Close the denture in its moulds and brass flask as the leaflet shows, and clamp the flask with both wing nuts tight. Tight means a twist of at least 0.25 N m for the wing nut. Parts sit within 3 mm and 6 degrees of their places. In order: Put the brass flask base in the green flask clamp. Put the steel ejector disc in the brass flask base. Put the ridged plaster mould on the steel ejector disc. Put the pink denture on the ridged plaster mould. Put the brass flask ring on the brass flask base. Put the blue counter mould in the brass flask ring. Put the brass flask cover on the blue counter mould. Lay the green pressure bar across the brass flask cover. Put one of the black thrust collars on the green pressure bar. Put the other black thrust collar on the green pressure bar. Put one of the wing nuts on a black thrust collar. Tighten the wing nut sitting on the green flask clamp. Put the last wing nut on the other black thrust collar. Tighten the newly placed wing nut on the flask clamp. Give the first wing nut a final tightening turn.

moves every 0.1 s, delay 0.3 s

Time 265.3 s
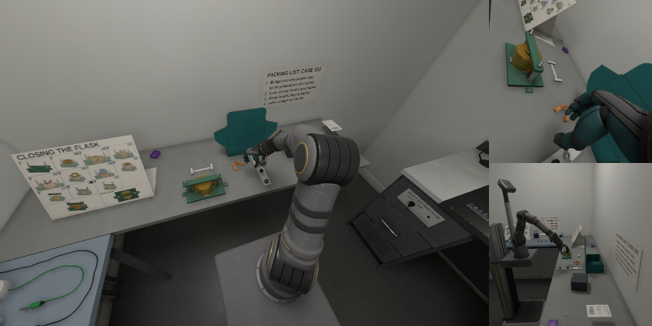C548 R515644373500600500419500559034t513516605i518563606m503563605e539552297

R510526497
hold
hold
hold
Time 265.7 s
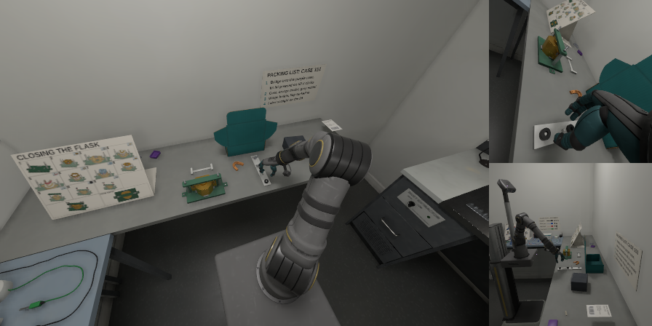C548 R529656369500600500412500548034t513516605i518563606m503563605e547557302

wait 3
R499500501
hold
hold
R499508501500501501500
R499516501
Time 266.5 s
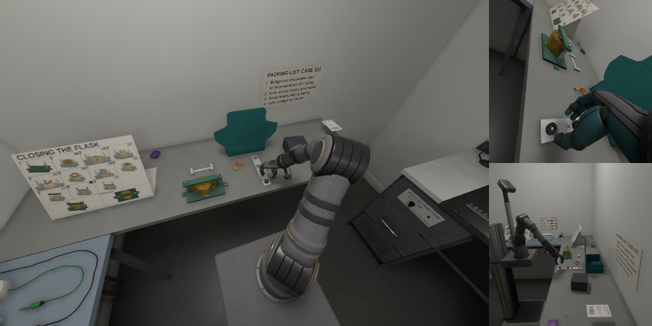C548 R529658369501600500412500547034t513516605i518563606m503563605e547558303

R498523501
R499524500
R499522500
R499518500
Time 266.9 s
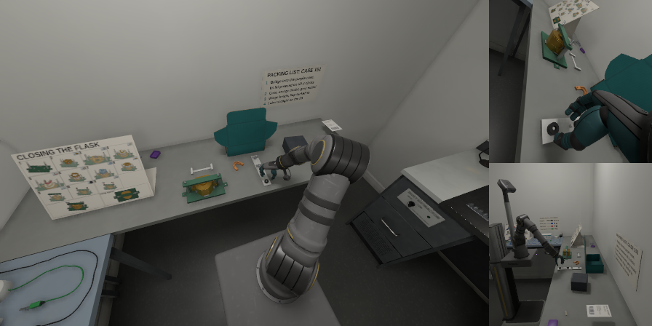C548 R529662370500600500412500548034t513516605i518563606m503563605e548560305

R499512500
hold
hold
Ri500499499
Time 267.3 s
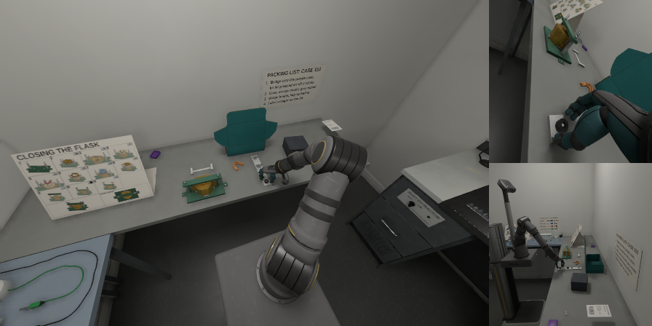C548 R528669370500600500412500548034t513516605i518563606m503563605e551563308

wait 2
Rt500505500i500496500m500495500
hold
Ri500496500m500495500
Rt500505500i500496500m500495500
R500501501t500505500i500496500m500495500
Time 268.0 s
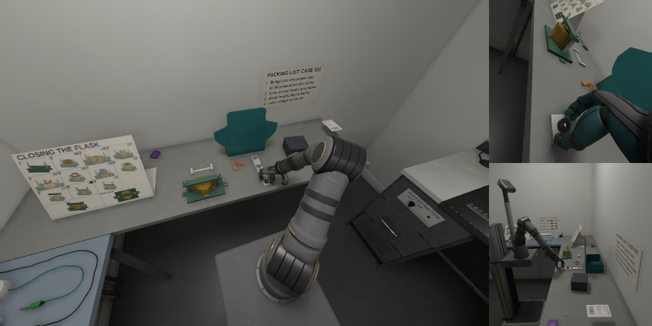C548 R528669370500600500412500548031t513517605i518560605m504561605e551563308

Rt500506500i500496500m500495500
Rt500506500i500496500m500495500
Rt500506499i500496500m500495500
Rt500507499i500496500m500495500
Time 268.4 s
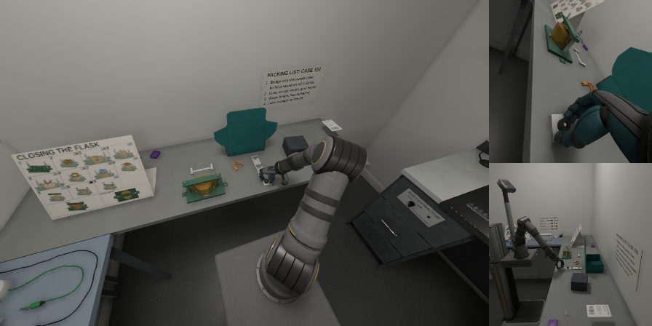C548 R528669370500600500412500548022t513520605i518555605m504555605e551563308

Rt500503499i499500500m500499500
Rt500509498i499497499m500498499
Rt501514496i499493498m500497498
Rt501518495i500491497m500495498
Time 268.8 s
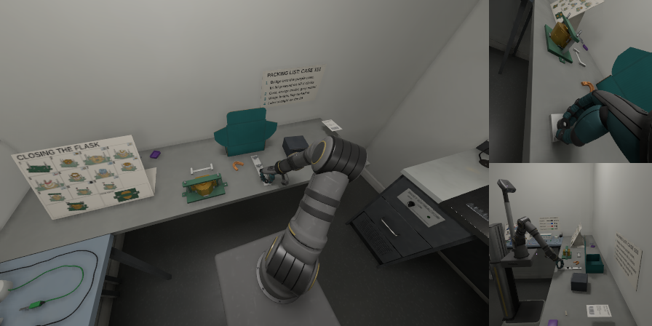C548 R528669370500600500412500548016t513522605i518552606m503550606e551563308

Rt501516495
Ri500490497m500495498
hold
hold
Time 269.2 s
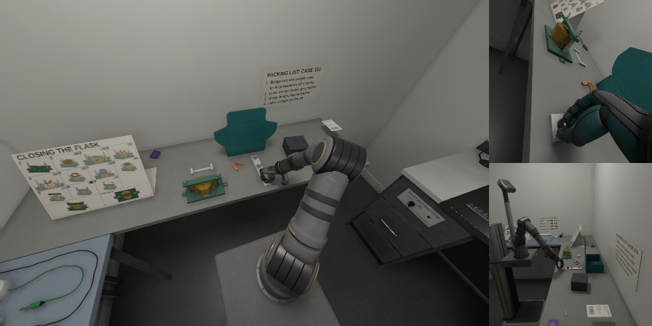C548 R528669370500600500412500548014t513524604i518552605m503550605e551563308

hold
R499493500
R498480500
R492461500t500513497i499491497m501496498
R482445498t500510497i499492497m501497498
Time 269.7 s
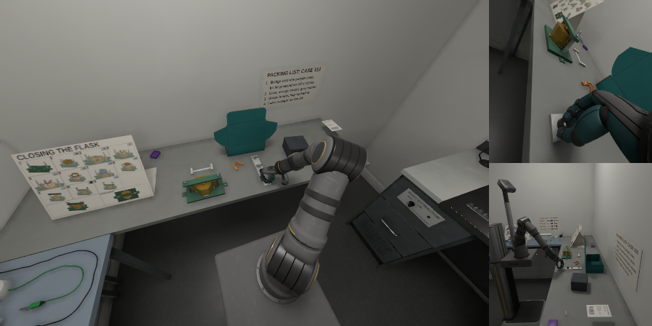C548 R528669370500600500412500548013t513525604i518552605m503550605e551563308

R467440495
R449445491500499501500t500512497
R435454489t500514496i500492497m500496499
R426463488t501515496i500491497
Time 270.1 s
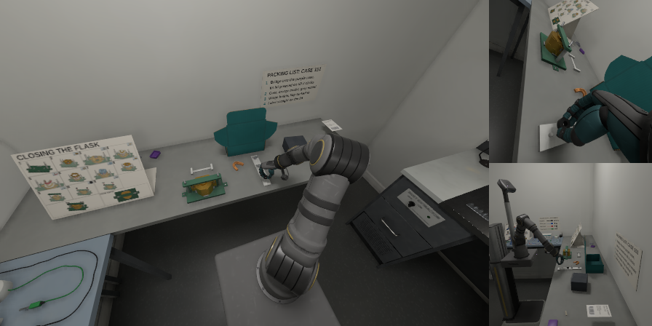C548 R524654369500600501412500548014t513524604i518552605m504550605e544556301

R422469487t501516495
R419473487500499500500i499490497m500495498
R418477487
R417481487500498500500
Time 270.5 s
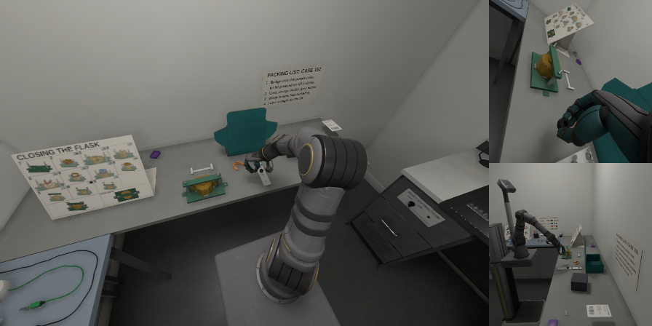C548 R502641366499600501412499548013t513525604i518552605m503550605e534549292

R417485486t501512497i499491497
R416490486t501510497i499492497m501497498
R416493486500499501500t501511497m501496498
R415497486t501513496i500491497
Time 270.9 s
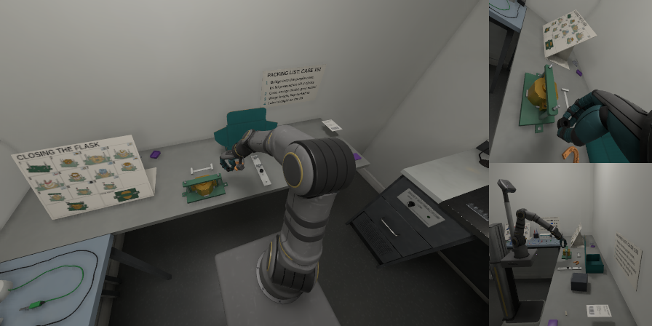C548 R476634362500600500411500546013t513525604i518553605m503550605e527548290

R418501487500499501500t501515496i500490497
R422508487
R437516490
R460525494m500495498
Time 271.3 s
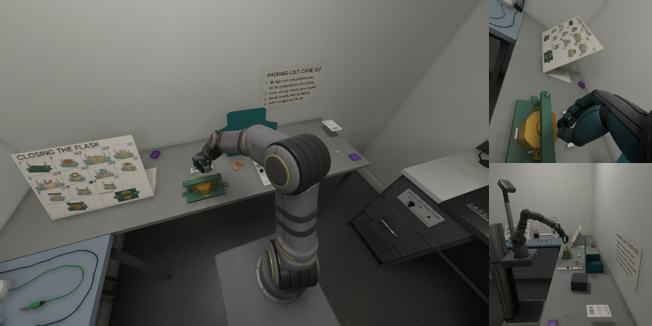C548 R449633357500600500411500545013t513525604i518552605m504550605e519551295

R481526497
R495518500
Rt502513497i499491497m500496499
Rt501510497i499492497m500497499
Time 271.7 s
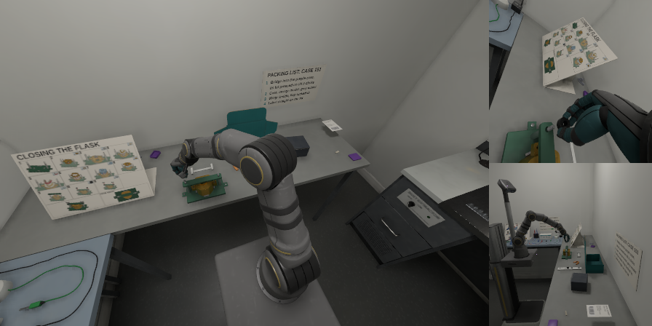C548 R433639355500600500411500545013t513525605i518552605m504550605e510555300

hold
hold
Rt501511497
hold
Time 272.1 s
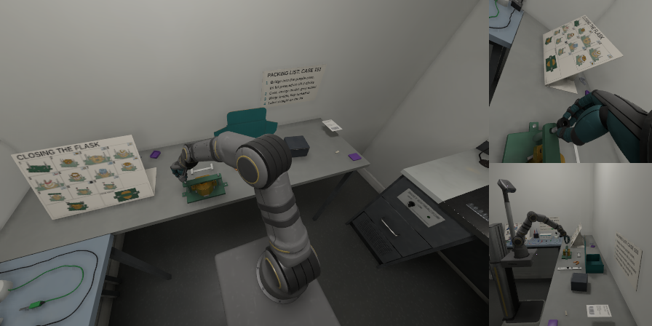C548 R432641354499600500411499545014t513524605i518552605m504550605e509556301

hold
R502500500
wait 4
R501501502499500500500
R501503502498500500500
R501505502
